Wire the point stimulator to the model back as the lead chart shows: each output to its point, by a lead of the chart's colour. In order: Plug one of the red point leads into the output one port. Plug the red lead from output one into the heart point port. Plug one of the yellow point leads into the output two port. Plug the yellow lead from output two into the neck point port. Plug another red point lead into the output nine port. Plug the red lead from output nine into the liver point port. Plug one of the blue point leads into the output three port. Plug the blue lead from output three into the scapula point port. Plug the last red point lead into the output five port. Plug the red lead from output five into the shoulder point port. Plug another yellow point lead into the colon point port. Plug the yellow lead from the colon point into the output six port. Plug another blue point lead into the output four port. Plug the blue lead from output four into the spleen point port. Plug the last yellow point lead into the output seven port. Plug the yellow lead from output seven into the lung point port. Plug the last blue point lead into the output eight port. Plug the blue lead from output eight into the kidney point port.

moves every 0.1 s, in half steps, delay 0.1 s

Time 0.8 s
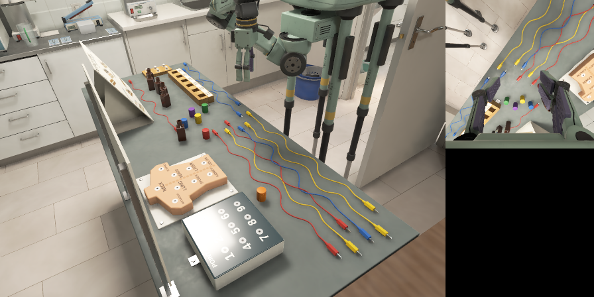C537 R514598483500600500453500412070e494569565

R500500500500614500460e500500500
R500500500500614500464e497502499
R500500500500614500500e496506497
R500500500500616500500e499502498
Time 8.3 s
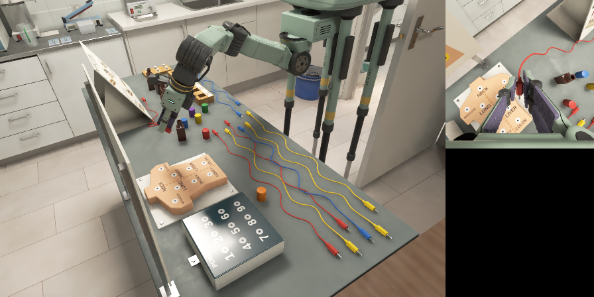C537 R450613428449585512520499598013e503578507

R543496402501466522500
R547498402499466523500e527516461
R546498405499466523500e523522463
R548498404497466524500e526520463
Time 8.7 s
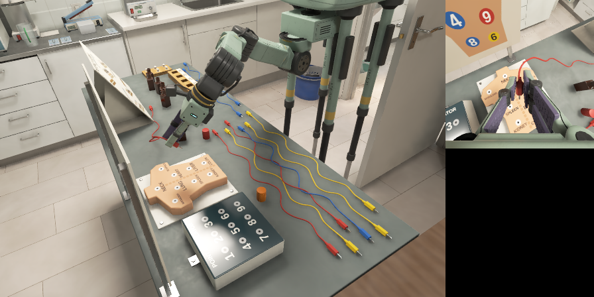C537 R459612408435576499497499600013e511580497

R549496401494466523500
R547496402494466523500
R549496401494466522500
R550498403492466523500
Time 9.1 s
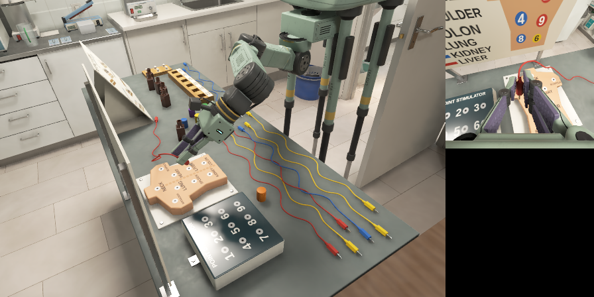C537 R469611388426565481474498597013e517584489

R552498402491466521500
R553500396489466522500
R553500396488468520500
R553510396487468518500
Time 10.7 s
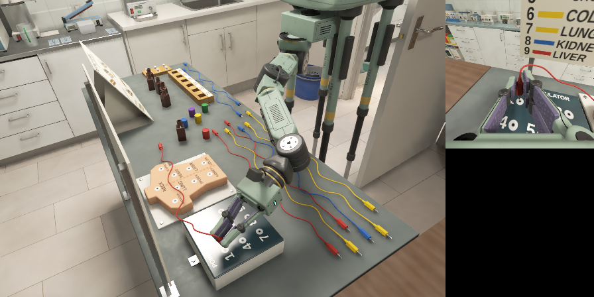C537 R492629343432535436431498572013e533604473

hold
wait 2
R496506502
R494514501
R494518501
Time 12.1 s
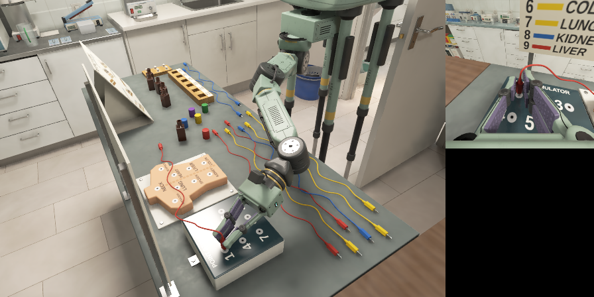C537 R493632345432534435431498572013e530604474

R500504500
hold
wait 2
R499506498503500496493
R498510496506500494500
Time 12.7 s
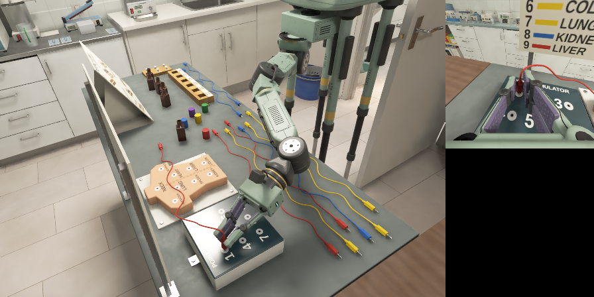C537 R494632345432534435431498572013e529603474

R498516496506500494500
R499524498
R499524498
R499526498503500496500
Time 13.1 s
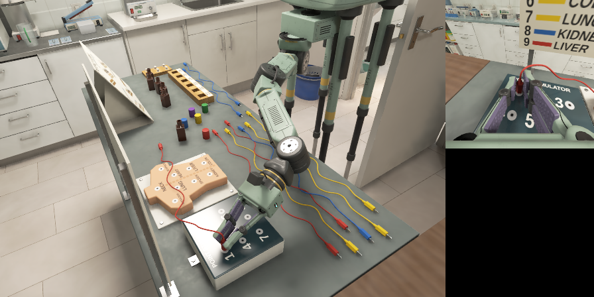C537 R493633345433537436431498572013e531604474

R499526498508500493500
R498524496510500493500
R499510498504500498500
R500504500498498501500
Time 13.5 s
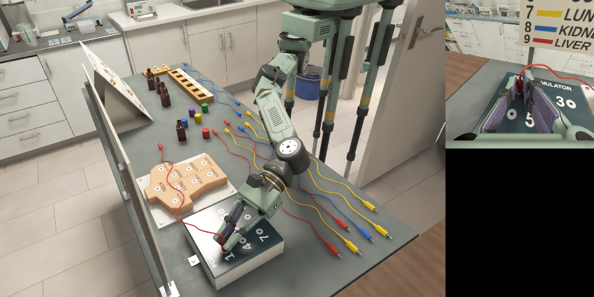C537 R493635344433540437431497572012e532605473

R500502500496498502500
R500500500498500501500
hold
hold
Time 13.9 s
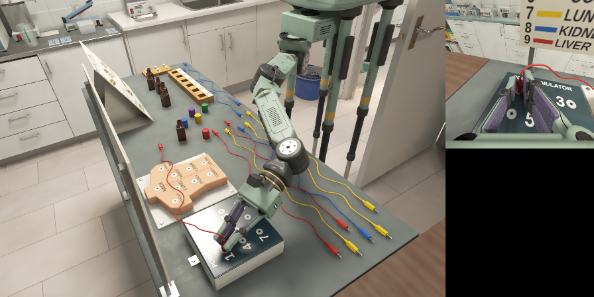C537 R493635345433538436430498572012e530605474

R500500500500500500510
R500500500500500500508
hold
hold
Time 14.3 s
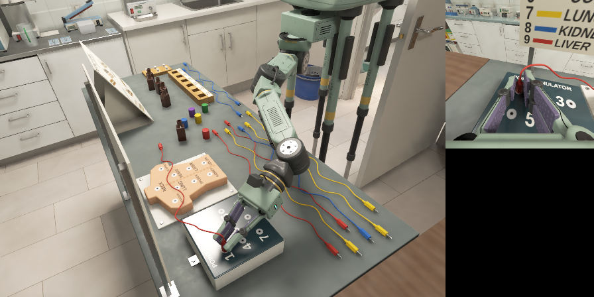C537 R493635345433538437431498572018e531605474

R503498501
R517490516
R532480535
R538464559503498496500e449430545
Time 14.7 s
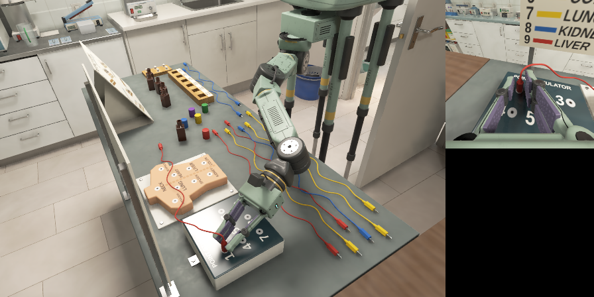C537 R495634346433538436430498572020e529603475

R536454579506494494500
R521446593512488489500e421424581
R506448595518482483500e410462590
R487450593524478480500e405494594
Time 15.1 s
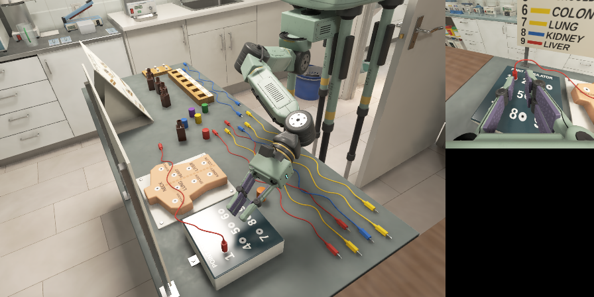C537 R502626361438543435427498568021e516588487

R475454593525476480500e415506591
R463464592526474481500
R456476587525474484500
R445492584527474483500
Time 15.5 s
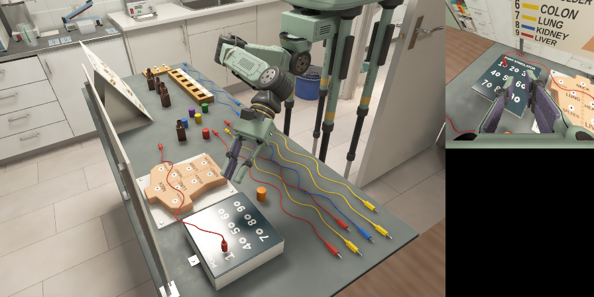C537 R498616380456561434416498555020e499587506

R441504580527474483500
R438516574528474485500
R436520571527474488500
R435520569528472489500
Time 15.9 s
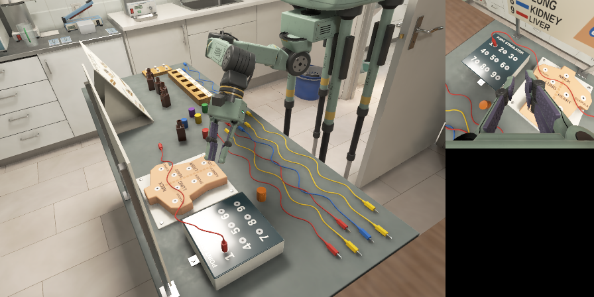C537 R487616396474576441408499538021e491588520

R435520569529474491500
R433520570530474493500
R438522570528474494500
R434524572529472496500
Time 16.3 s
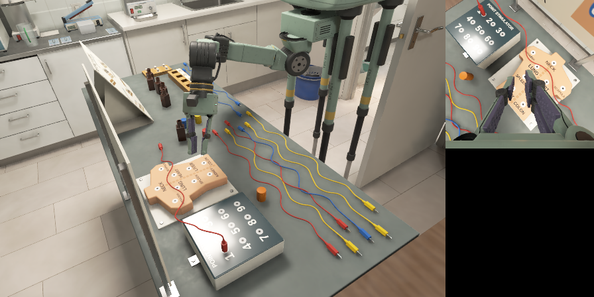C537 R474620410490588454402499520021e487591525

R434522572528472496500
R433522575529472498500
R431524578530472500500
R432524580529474503500
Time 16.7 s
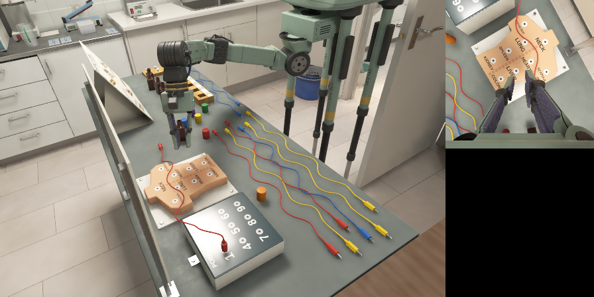C537 R460625426500596471400500500021e487593526

R430524581527474504500
R428524582525476505500
R431524578521478505500
R438518570519480506500
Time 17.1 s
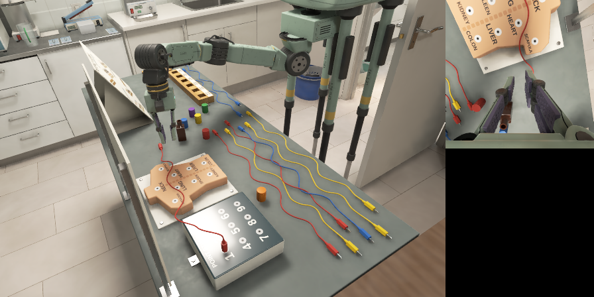C537 R446630442503599489402501481021e487593525

R448510560514484506500
R469506535509492504500
R487504514
R499506503
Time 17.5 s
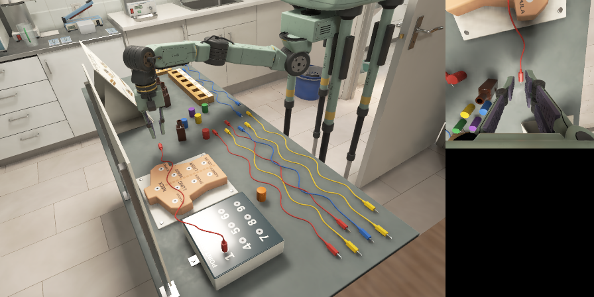C537 R436633454501600499405500470021e487594526

R499506503
R500504500
hold
hold
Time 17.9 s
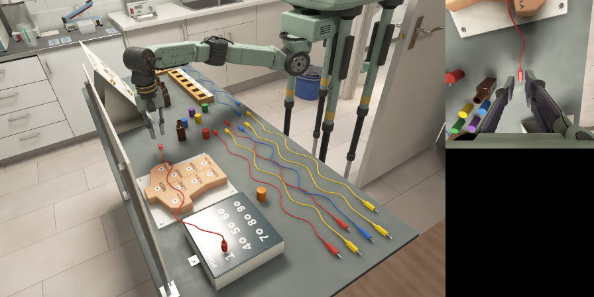C537 R435634455500600499405500470021e486594527

hold
R500526500500496500500
R500550500500494500500
R497566499
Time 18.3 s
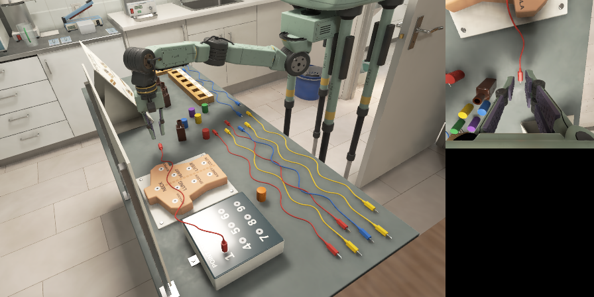C537 R436635455500600499405500469021e486595527

R497562499500496500500
R500550500
R500534500
R500518500
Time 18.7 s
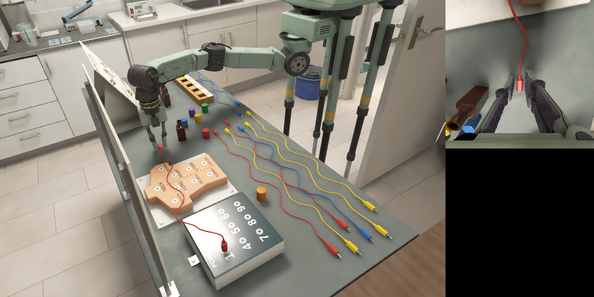C537 R435648455500600500406500466020e484601530

R500510500
hold
hold
R500502500500500500490
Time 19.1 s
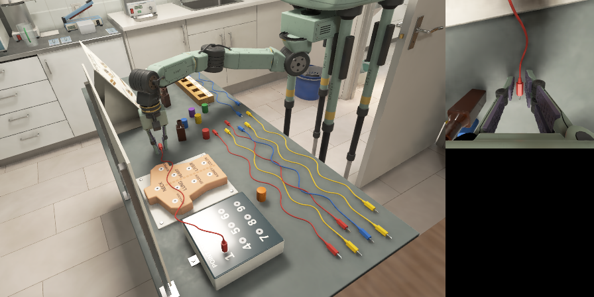C537 R435650455500600500406500466021e483602530

hold
hold
R500500500500500500497
R499484498499502498497
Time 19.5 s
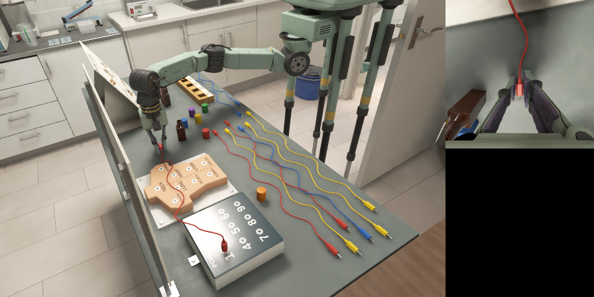C537 R435650455500600500406500466013e483602530

R499456494495506498500
R499426485489514497500
R497408477482522496500
R494404472477528494500
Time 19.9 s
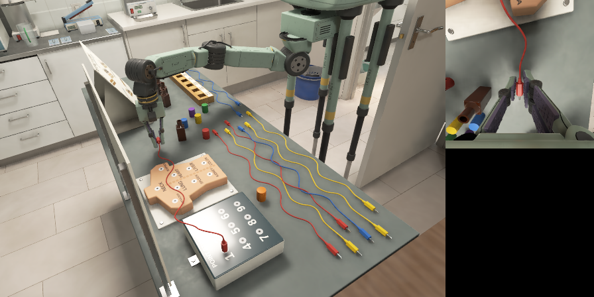C537 R435640453502600495404500473013e484598529

R493406470473530496500
R494414467473530496500
R494422464474530498500
R495430462473530501500
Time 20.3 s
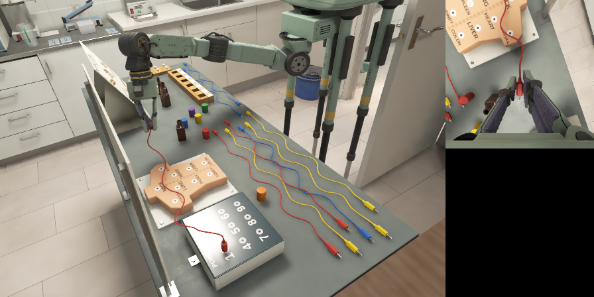C537 R434621446501597476400500494013e487591527

R497432461474530503500
R497438461474528503500
R498440458472528504500
R498444458473530505500
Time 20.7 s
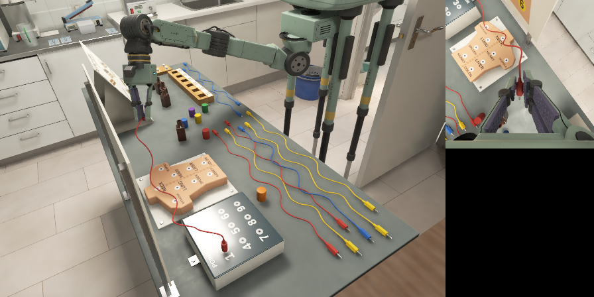C537 R433607438493591459401499515013e488587529

R501446459474530507500
R505450454475530509500
R507456453475528509500
R514466449474530512500
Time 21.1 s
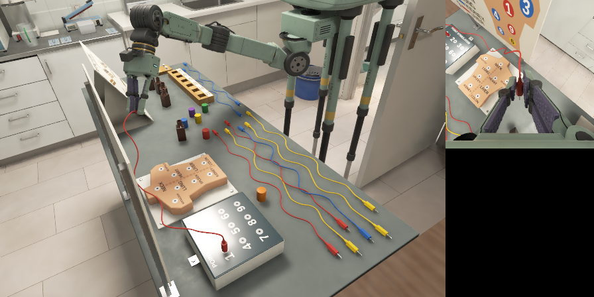C537 R433596429478582447407499536013e488584532

R523484449477530512500e497500520
R530500450478530514500e494506514
R534518457478528514500e492512518
R540536465477530517500e487522518
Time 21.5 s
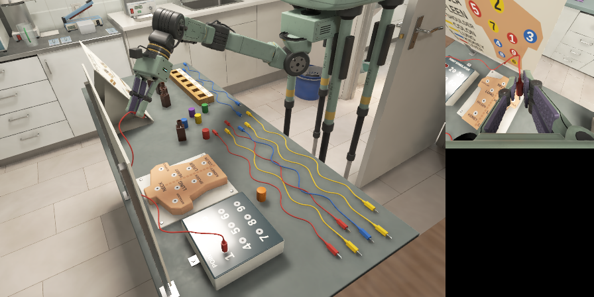C537 R438594418459570441417498555013e488583535

R540548474479530516500e488524511
R540556478480530518500
R538564482481528519500
R537572485483528518500
